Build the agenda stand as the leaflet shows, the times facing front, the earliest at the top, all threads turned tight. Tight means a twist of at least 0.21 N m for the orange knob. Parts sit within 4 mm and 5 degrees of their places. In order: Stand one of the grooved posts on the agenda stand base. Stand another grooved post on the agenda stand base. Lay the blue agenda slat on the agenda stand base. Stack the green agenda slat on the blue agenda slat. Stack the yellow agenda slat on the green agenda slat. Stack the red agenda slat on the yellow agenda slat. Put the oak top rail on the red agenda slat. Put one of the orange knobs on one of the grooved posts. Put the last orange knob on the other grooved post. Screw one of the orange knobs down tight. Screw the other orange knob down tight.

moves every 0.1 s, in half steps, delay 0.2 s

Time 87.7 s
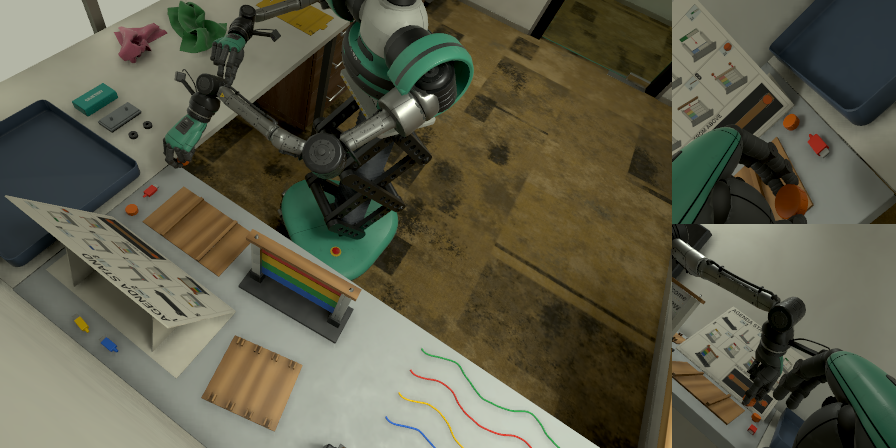C557 R456709495484568428485427434043t515518625i524576626m506576625r490540566l479539559e529692598 L434726432497600495565506576022t516475624i523437625m506438626r491459558l479461552e524682408

R500498500e504504495 L500498500r499499499l500499499
R502486501e520524473 L500486500e508508516
R502468501e533532451 L502468501e518508531
R500452500e533524440 L502452501e520500541
R500444500e525506445 L502442501e519486543
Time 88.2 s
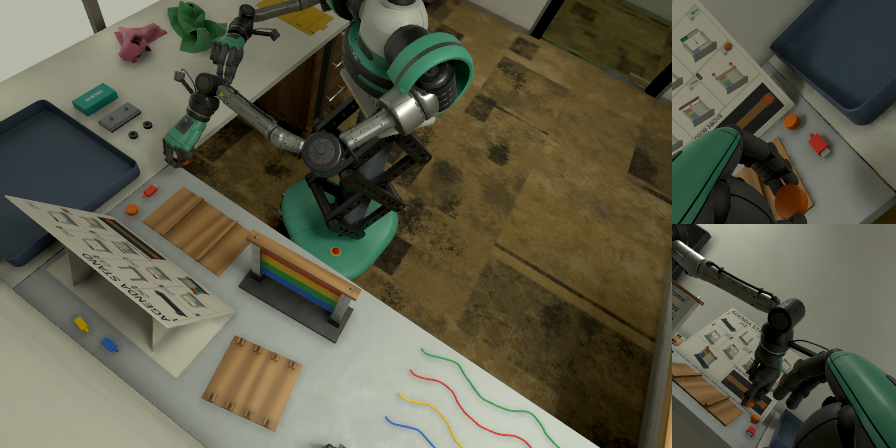C557 R456708495484568428485426434043t515518625i524576626m506576625r490540566l479539559e530694596 L433725432498600494565506576022t516474624i523437625m506438626r490458556l478459551e524682409

R500448500e519494454 L502450501e516482541
R500454500e515484463 L501456503e515478537
R500458500e512480466 L499462502e515476538
R500468500e514478465 L500472500500500500500e516478539
R500484500e514488467 L502486501t500483495r500499499l500499500e515490538
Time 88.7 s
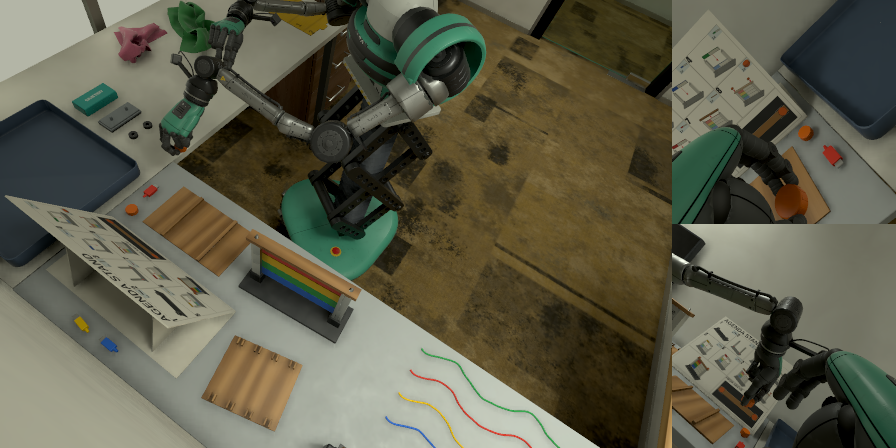C557 R456696495484568428485426434043t515518625i524576626m506576625r490540566l479539559e536695584 L434712432498600494564506576022t516474624i523437625m506438626r490458556l478459551e528679419

Re508498480 L502498501e509500525
Le504506512
hold
hold
hold
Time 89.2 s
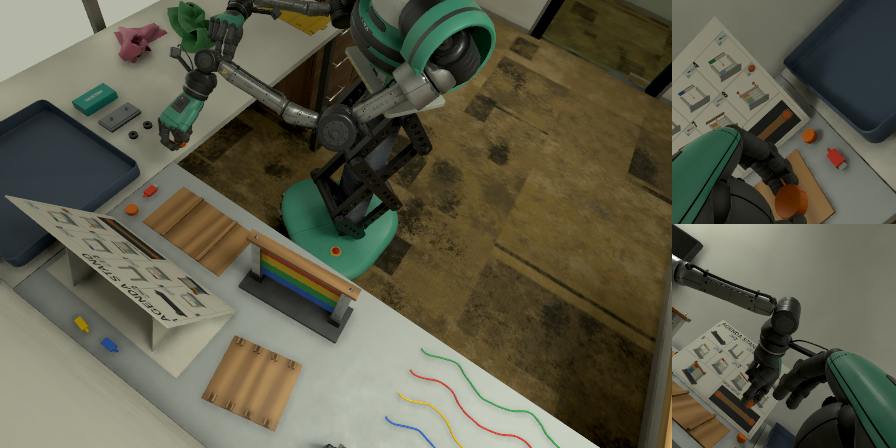C557 R456692495484568428485426434043t515518625i524576626m506576625r490540566l479539559e539693577 L434708432498600495564506576022t515474624i523437625m506438626r490457556l478458551e531677427

B501501502
B504504509
B508509522
B513515536
B518520548
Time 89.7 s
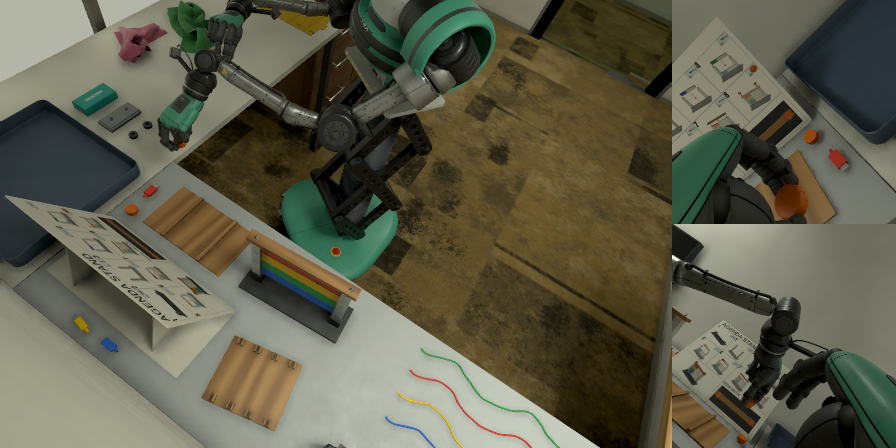C557 R456691494485567428486426434043t515518625i524576626m506576625r490540566l479539559e538693576 L434708431498600494564506577022t515474624i523437625m506438626r490457556l478458551e531677426

B523525558
B526529568
B527533575
B528535579
B529536581
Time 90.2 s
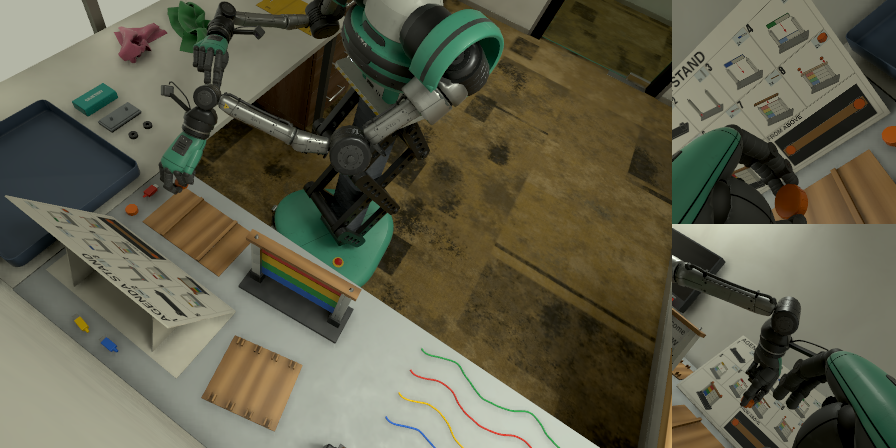C557 R453692461498567426497426433043t515518625i524576626m506576625r490540566l479539559e519693556 L442708395499600494549506587022t515474624i523437625m506438626r490457556l478458551e539677407

B529535581
Lt499483496i499509497m500510496 B528534579
B527531574
B525528566
B521524556
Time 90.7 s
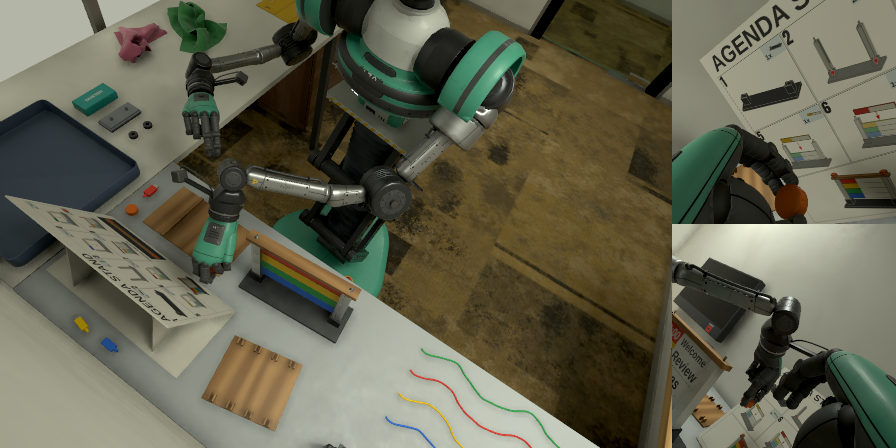C557 R461692407519568429516426434043t515518625i524576626m506576625r490540566l479539559e499693518 L470708341500600494523506597022t515474624i523437625m506438626r490457556l478458551e559677380

B517520545
B512514534
B508508520
Lt502482495i499507498
hold
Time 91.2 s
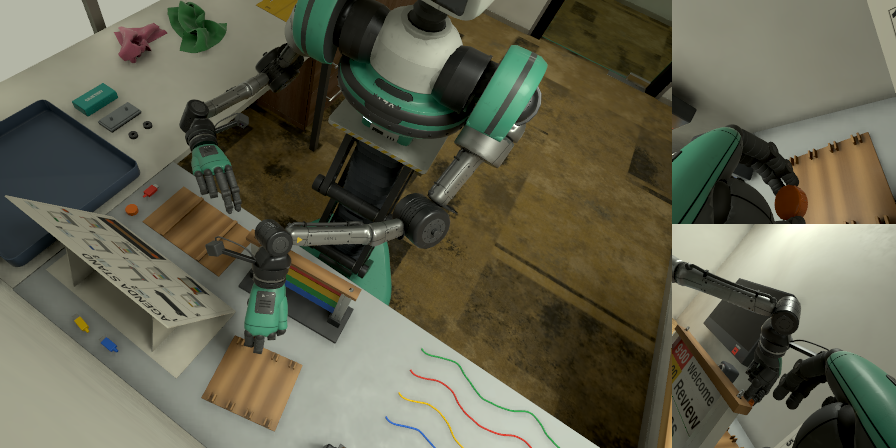C557 R475692374531568434528427438043t515518625i524576626m506576625r490540566l479539559e491693490 L496708310501600495505505600022t514475624i524438625m507438626r490457556l478458551e576677366

hold
hold
hold
hold
hold
